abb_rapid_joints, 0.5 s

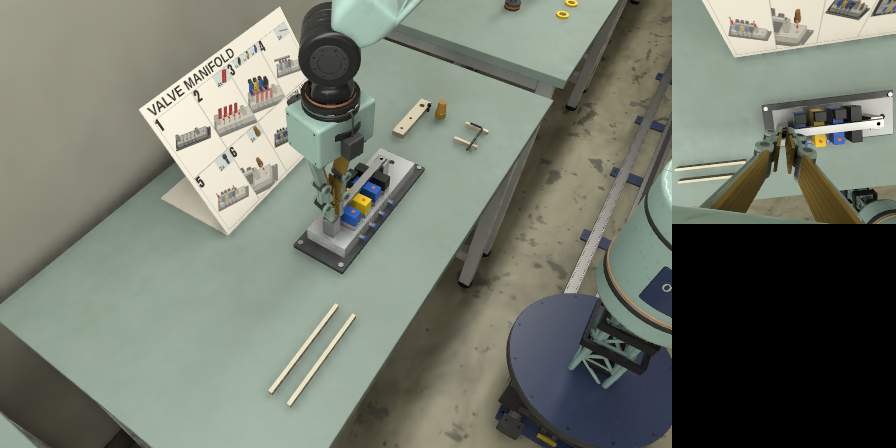R joints 57 37 103 0 40 -132, 446 -640 996, 0 0 -100, -97 25 0, 8. Torso joints 151. Camera 969 -280 1733, -52 -35 -78, -56 83 0
MoveAbsJ [57.0,37.3,103.2,0.0,39.5,-132.4], vmax, fine, tool0;
g_MoveTo 7.6;
Set_torso [151.5];

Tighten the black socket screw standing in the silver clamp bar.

MoveAbsJ [57.0,37.3,103.3,0.0,39.5,-102.3], vmax, fine, tool0;
g_MoveTo 0.0;
